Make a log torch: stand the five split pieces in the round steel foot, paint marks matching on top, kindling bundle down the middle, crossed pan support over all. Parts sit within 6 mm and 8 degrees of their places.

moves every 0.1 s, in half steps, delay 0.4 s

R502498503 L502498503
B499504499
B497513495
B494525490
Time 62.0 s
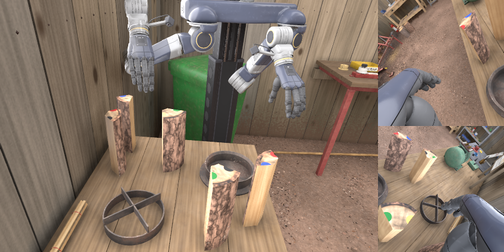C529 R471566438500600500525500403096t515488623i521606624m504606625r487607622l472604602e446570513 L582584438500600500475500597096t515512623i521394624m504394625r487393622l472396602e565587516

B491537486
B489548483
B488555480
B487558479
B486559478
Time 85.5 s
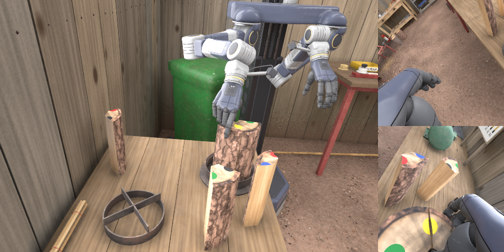C529 R537594413500600500464501407036t515510625i515578625m506545563r490542556l478542551e509552508 L621584461500600500490500600096t515512623i521394624m504394625r487393622l472396602e615588541

Rt500499500i500502500
Rt501498500i501503500
R504504502t500497500i500503500
Rt500495500i500507500m500499503r500499502l500499501
R502498503t500497500m500500506r500498506l500500503
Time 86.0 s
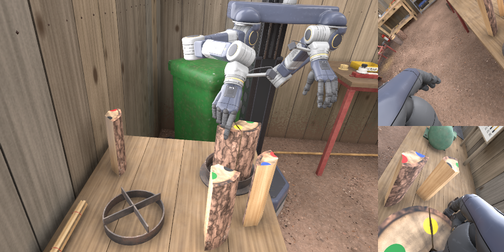C529 R536595413500600500464500407039t515508624i515579625m506545563r490542556l478542551e509552508 L621584462500600500490500600096t515512623i521394624m504394625r487393622l472396602e615588541

Rt500501500m500500506r500499505l500499503
Rm500500506r500499503l501498506
R501498504m500499505r500500502
Rm500499504r500500502l500500503
Rm500500503r500500502l500500502
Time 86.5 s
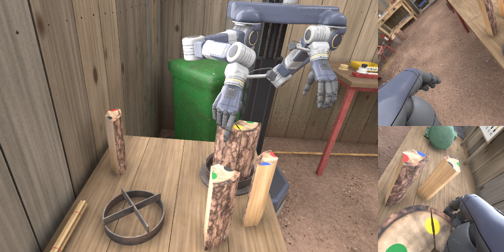C529 R537595413500600500464500407047t515503625i515587625m506544567r490541559l478542553e509553508 L621584462500600500490500600096t515512623i521394624m504394625r487393622l472396602e615588541

Rr500500502
Rr500500502
R502490503r500500502
R502478503r500500502
R501460502e501476497
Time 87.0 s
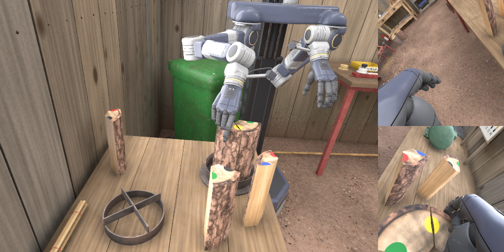C529 R536595413500600500464500407045t515506624i515588625m506544574r490541563l478540559e509553508 L621584462500600500490500600096t515512623i521394624m504394625r487393622l472396602e615588541

R501440502e503466493
R504428502t500492500i500508500e504466492
R502428503e506464491 Le499498498
R501438502
R502454503
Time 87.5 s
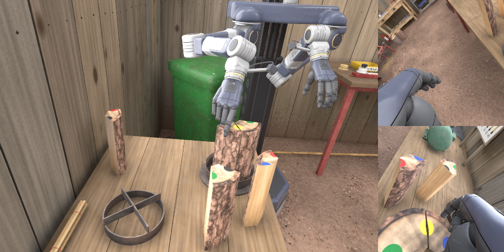C529 R536587413500600500464500407045t515506624i515588625m506544574r490541566l478540559e509548507 L621584461500600500490500600096t515512623i521394624m504394625r487393622l472396602e616587541

R502474503i500501500
R501490502
R501496502
hold
hold
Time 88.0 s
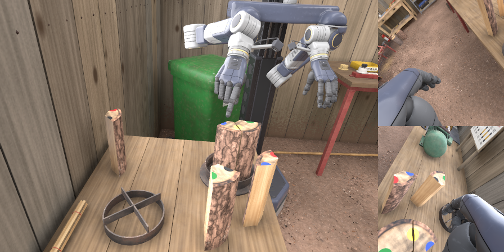C529 R536573413500600500464500407057t515498625i515596625m506544574r490541566l478540559e510541506 L621584462500600500490500600096t515512623i521394624m504394625r487393622l472396602e616587541

B501497501
B502489505
B503479510
B505469515
B507460519
B508454522
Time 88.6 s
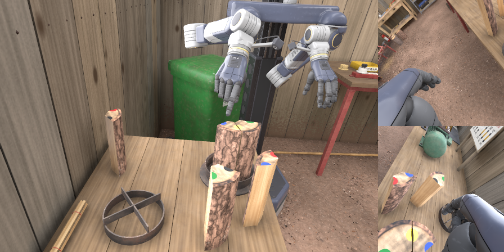C529 R536573413500600500464500407057t515498625i515596625m506544574r490541566l478540559e509541505 L621584461500600500490500600096t515512623i521394624m504394625r487393622l472396602e614587540

B508449525
B509446526
B510446526
B509448525
B508452524
